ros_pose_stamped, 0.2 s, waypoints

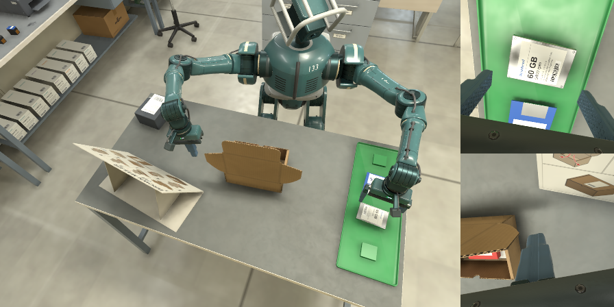R 532 -346 200, 8 15 -99, 3 -99 -15, 0. L 605 312 88, 0 1 -100, -30 -95 -1, 110. Base. Camera 1079 -39 1059, -54 -17 -83, -16 98 -9
right_pose: {position: {x: 0.5318, y: -0.3462, z: 0.1996}, orientation: {x: -0.996, y: -0.011, z: -0.041, w: 0.073}}
right_gripper: {position: 0.0000}
left_pose: {position: {x: 0.6051, y: 0.3118, z: 0.0878}, orientation: {x: -0.989, y: 0.151, z: 0.002, w: 0.003}}
left_gripper: {position: 0.1100}
base: {forward: 0.0000, left: 0.0000, turn_left: 0.000}

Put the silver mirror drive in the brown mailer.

right_pose: {position: {x: 0.5319, y: -0.3461, z: 0.1993}, orientation: {x: -0.997, y: -0.006, z: -0.036, w: 0.072}}
right_gripper: {position: 0.0004}
left_pose: {position: {x: 0.6198, y: 0.3050, z: 0.0384}, orientation: {x: -0.989, y: 0.146, z: 0.001, w: 0.003}}
base: {forward: -0.0001, left: 0.0000, turn_left: 0.000}
